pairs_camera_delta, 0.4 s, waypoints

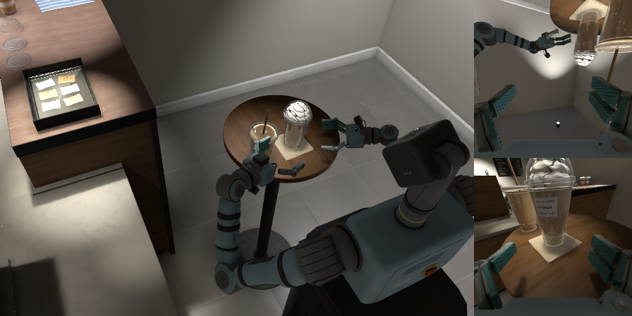R 307 -79 1537, -98 0 22, 16 -69 71, 120. L 143 -15 1244, 69 -40 60, -71 -50 49, 120. Camera 1305, 4 -66 -75

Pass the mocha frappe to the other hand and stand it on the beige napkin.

done
